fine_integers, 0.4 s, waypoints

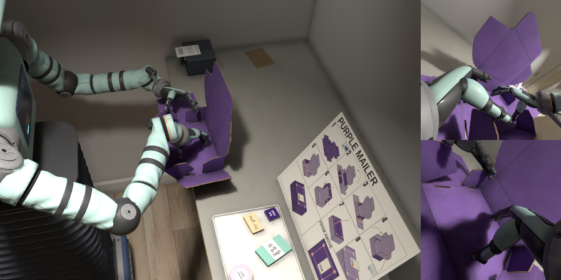R 519 5 877, 2 1 -100, 88 47 2, 81, tips 13 -7 102, 18 89 104, 4 92 105. L 508 126 939, -5 -100 0, -99 5 12, 81, tips 13 11 103, 18 -86 105, 4 -88 106. Base. Camera 392 -895 1956, 13 65 -75, 98 -21 0
51942,535,87737,16053,26901,285,8060,1274,-685,10228,1784,8934,10391,423,9241,10528,50830,12638,93895,12273,-11457,10787,8060,1278,1054,10324,1796,-8559,10538,382,-8833,10575,0,0,0

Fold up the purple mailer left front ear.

48779,1868,94142,16310,26607,555,8038,1269,-1030,10354,1777,9037,10383,391,9083,10523,50811,12683,93658,12290,-11367,10713,8034,1277,1053,10341,1822,-8900,10393,-12,-9157,10466,-9,-3,-2
